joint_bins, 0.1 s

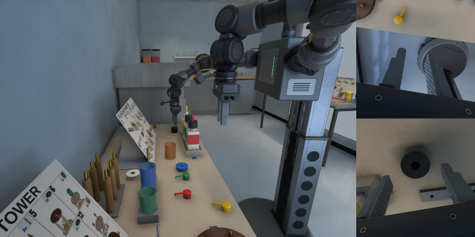R joints 89 11 -126 58 -58 18 127, 638 -212 75, 0 0 -100, 25 -97 0, 70. L joints 134 62 -132 117 -81 16 -36, 423 456 302, 0 0 -100, 10 -100 0, 28. Torso joints 805. Base. Camera 525 1055 486, 7 -95 -29, -100 -7 -1

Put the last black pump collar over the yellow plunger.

125 126 127 123 130 128 126 162 128 128 128 128 128 128 128 66 128 128 128 128
